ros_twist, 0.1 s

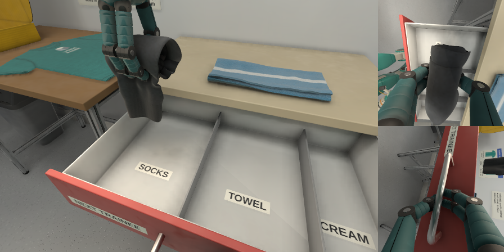R 255 14 714, 72 58 -38, 30 24 92, 0, tips 0 -9 144, 12 9 146, -12 7 144. L 430 201 919, -1 0 -100, 100 0 -1, 11, tips 0 18 144, 12 -9 146, -12 -10 146. Base. Head 20 40. Camera 189 29 1039, 72 26 -64, 34 -94 0

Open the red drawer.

right_twist: {linear: {x: 0.000, y: 0.000, z: 0.000}, angular: {x: 0.00, y: 0.00, z: 0.00}}
right_gripper: {position: 0.034}
right_thumb: {thumb_x: 0.000, thumb_y: -0.024, thumb_z: -0.001}
right_index: {index_x: 0.000, index_y: 0.018, index_z: 0.000}
right_middle: {middle_x: 0.000, middle_y: 0.017, middle_z: 0.001}
left_twist: {linear: {x: 0.000, y: 0.000, z: 0.000}, angular: {x: 0.00, y: 0.00, z: 0.00}}
left_gripper: {position: 0.000}
left_thumb: {thumb_x: 0.000, thumb_y: 0.000, thumb_z: 0.000}
left_index: {index_x: 0.000, index_y: 0.000, index_z: 0.000}
left_middle: {middle_x: 0.000, middle_y: 0.000, middle_z: 0.000}
cmd_vel: {linear: {x: -0.004, y: -0.002}, angular: {z: 0.00}}
head: {pan: 0.00, tilt: 0.00}
